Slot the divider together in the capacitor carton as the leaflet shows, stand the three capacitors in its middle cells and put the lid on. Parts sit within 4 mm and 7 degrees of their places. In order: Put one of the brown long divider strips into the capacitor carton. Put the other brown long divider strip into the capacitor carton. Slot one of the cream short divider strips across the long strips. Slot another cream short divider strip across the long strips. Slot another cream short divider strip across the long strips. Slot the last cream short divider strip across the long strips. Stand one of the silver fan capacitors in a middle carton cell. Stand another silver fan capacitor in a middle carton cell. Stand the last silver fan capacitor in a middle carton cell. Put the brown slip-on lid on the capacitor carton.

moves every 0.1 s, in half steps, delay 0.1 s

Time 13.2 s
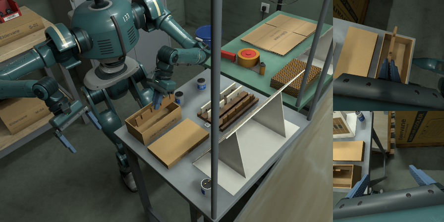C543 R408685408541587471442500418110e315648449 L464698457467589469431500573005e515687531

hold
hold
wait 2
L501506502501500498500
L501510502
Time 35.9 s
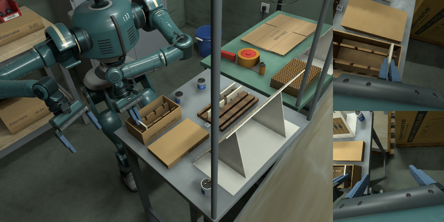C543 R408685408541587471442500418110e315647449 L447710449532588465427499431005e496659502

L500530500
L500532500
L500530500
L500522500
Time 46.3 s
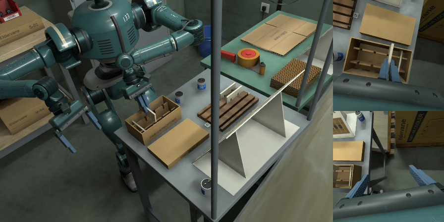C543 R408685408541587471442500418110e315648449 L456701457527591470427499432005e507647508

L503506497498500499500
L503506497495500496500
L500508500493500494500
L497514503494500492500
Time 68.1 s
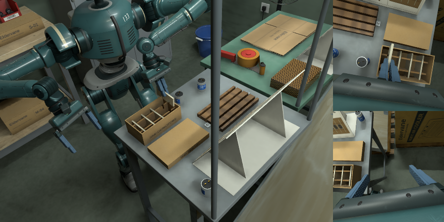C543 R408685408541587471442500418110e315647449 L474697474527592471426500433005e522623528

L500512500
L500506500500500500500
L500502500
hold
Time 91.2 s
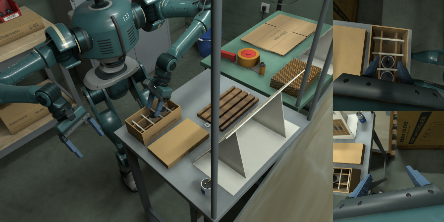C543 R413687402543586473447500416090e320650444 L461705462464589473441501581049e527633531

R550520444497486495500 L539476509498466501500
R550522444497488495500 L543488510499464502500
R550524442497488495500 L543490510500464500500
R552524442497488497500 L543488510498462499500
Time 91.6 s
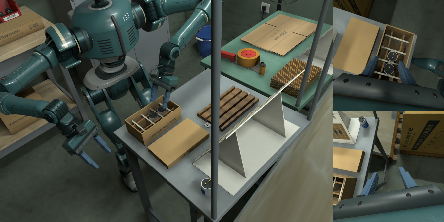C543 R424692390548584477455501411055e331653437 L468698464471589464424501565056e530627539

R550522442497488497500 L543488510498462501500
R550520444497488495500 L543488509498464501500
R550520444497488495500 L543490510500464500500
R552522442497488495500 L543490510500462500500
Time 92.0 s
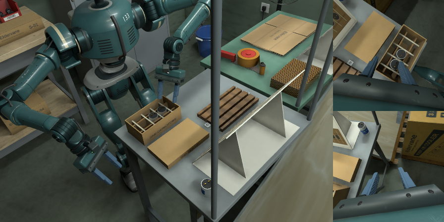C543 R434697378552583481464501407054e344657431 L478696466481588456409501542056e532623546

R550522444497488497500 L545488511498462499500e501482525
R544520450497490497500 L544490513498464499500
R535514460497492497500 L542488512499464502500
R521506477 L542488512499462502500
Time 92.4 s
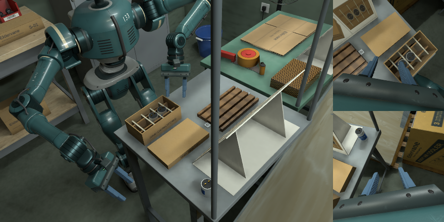C543 R445702366556581485473501404054e360660427 L487693468493587452401501516056e533620551

R509500492 L544488513498462499500
L544490513498464499500
L542490512500466500500
L535492510500472500500
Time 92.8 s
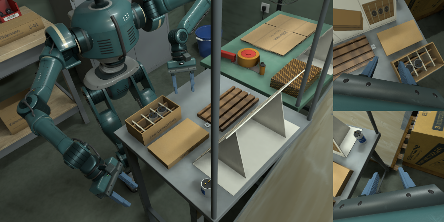C543 R447703364557581485475500403054e365660427 L496691471506587451401500488056e534620556

L525494507500478500500e498494506
L511496505500488500500e497492503
L504498501
L500500500
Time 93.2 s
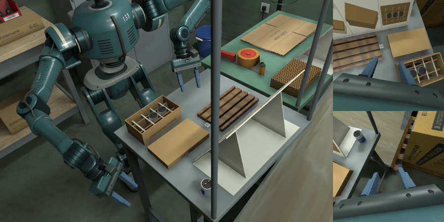C543 R447703364557581485474500403054e365661427 L502690472514587452404500472056e533619558

hold
B500501501
B504504511
B510510528
R504502499 B517516546
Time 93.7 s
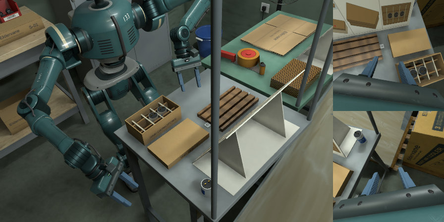C543 R449703364557581485475500403054e367661426 L503689473514587452404500471056e534619559

B521520556
R502500501500500500500 B522521559
B519519552
B514513538
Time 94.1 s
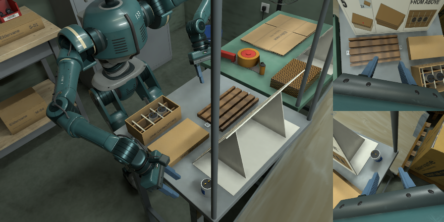C543 R488704371559581495490500400054e397661420 L525690487521587455410500457056e542619577

B506506519
hold
hold
hold
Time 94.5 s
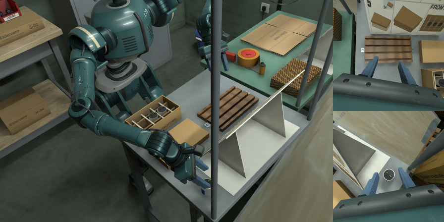C543 R506704376559581499498500400054e411661418 L534690495524587457413500451056e544619586

hold
hold
hold
hold
hold
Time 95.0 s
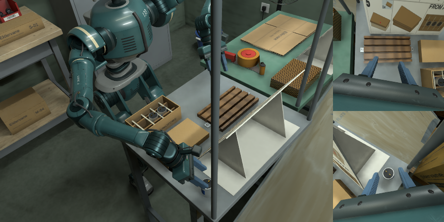C543 R505703376559581499497500400054e410661418 L533690494524587457413500451056e544619585

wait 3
R505518504
R510536507
R510548507
R507546504
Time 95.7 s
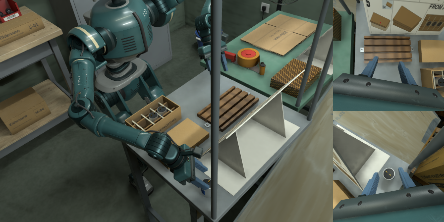C543 R506707377559581499497500400054e411662419 L533690494524587457413500451056e544619585

R503534503
R502520501
R500508500
hold
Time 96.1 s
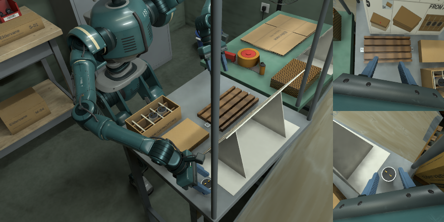C543 R507714377559581499497500400054e413665420 L533690494524587457413500451056e544619585

hold
R500500500500500500460
R500500500500500500460
R500500500500500500460
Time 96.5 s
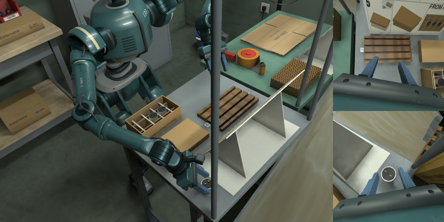C543 R507715377559581499497500400050e413666420 L533690494524587457413500451056e544619585

R500500500500500500460
R500500500500500500490
R500500500500500500490
R500500500500500500490
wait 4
R500476500
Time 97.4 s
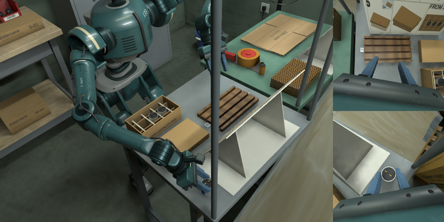C543 R507715377559581499497500400038e413666420 L533690494524587457413500451056e544619585

R497452503
R484434518500498500500
R466432538500494500500
R449438554500490500500
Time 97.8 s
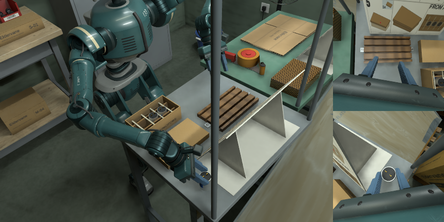C543 R505705380559581499498500400038e409662418 L533690494524587457413500451056e544619585

R437452567502488501500
R432464576502488501500
R433470580502488501500
R438476584502488501500
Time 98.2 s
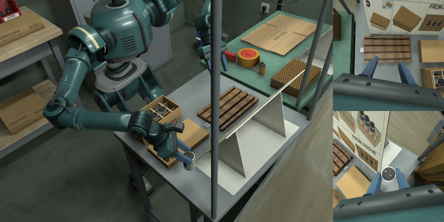C543 R492695394559581503506499400038e392658417 L533690494524587457413500451056e544619585

R443482588502488501500
R446488591502486501500
R452492594500486500500
R456494593500488500500
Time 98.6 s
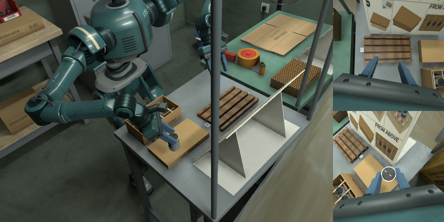C543 R480691415558581509516499401038e374655421 L533690494524587457413500451056e544619585

R460498595502488501500
R462500595502488499500
R463500591502488499500
R469500576502490501500
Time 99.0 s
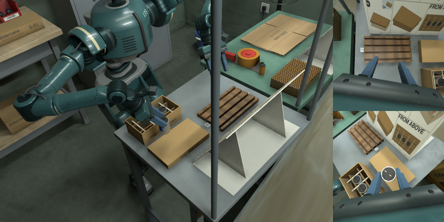C543 R473690432558580513522499403038e367653423 L533690494524587457413500451056e544619585

R477500556
R489500530500496500500
hold
hold
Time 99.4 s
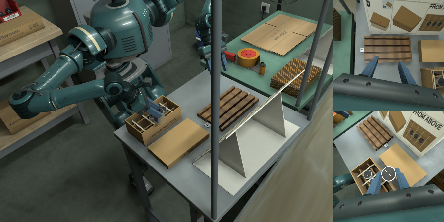C543 R469690442557580515527499404038e363652425 L533690494524587457413500451056e544619585

R500500500
B499500499
B496505489
B490513473
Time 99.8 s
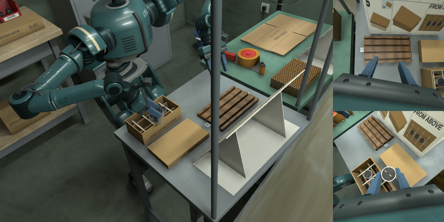C543 R469690442557580515526499404038e363652425 L533690494524587457413500451056e544619585

B485522457
B481527449
B482526449
B485521459
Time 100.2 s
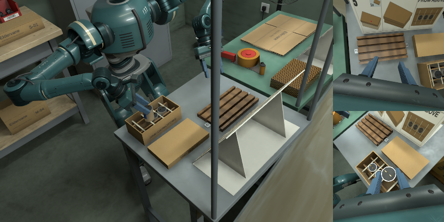C543 R456690449559580508514499401038e351652442 L527690493519587454407500463056e549619582

B492512476
hold
hold
hold
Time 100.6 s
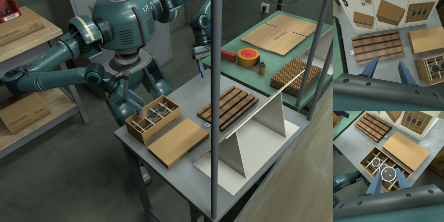C543 R451690453559580504508499400038e343652456 L524690492516587453405500468056e552619579

hold
hold
hold
hold
R499510502499500502500
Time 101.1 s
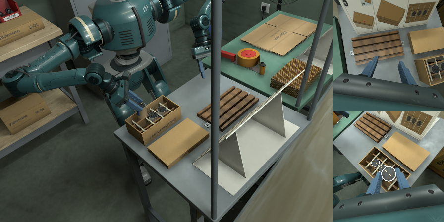C543 R451690452559580504508499400038e344652456 L524690492516587453405500468056e552619579

R499520504498500501500
R499518502498500501500
R498510499
R500504500
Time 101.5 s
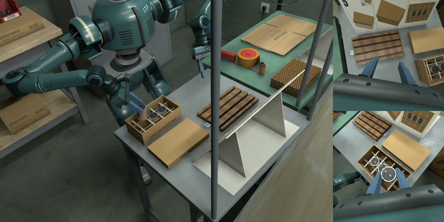C543 R451693453558581503508498400038e344652456 L524690492516587453405500468056e552619579

R500502500
hold
R500500500
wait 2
R500508500
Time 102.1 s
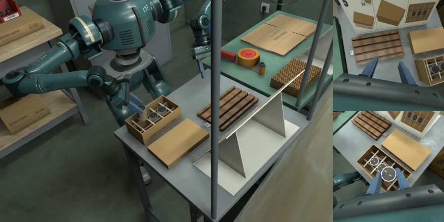C543 R451694453558581503508498400038e344652456 L524690492516587453405500468056e552619579

R498518499
R498524499
R500526500
R500526500
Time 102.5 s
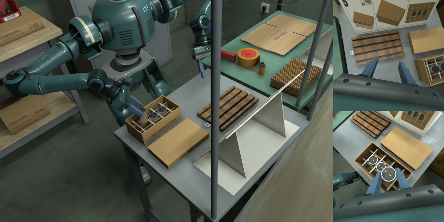C543 R451699453558581503508498400038e344653456 L524690492516587453405500468056e552619579

R500526500
R500526500
R500528500
R500530500
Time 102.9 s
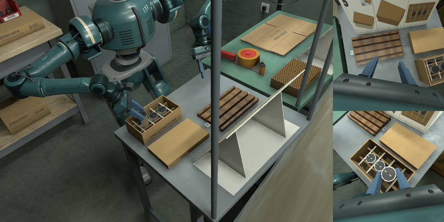C543 R451704453558581503508498400038e344654456 L524690492516587453405500468056e552619579

R500532500
R500532500
R500530500
R500524500
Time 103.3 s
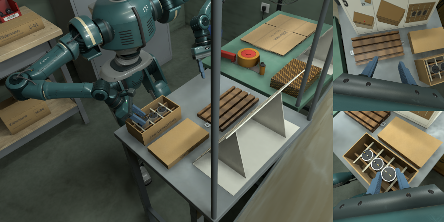C543 R451711453558581503508498400038e344656456 L524690492516587453405500468056e552619579

R500514500
R499506502
R499502502
hold
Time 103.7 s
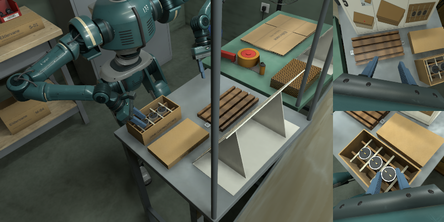C543 R451713453558581503508498400038e345657456 L524690492516587453405500468056e552619579

hold
R500500500499500502511
hold
R500500500
hold
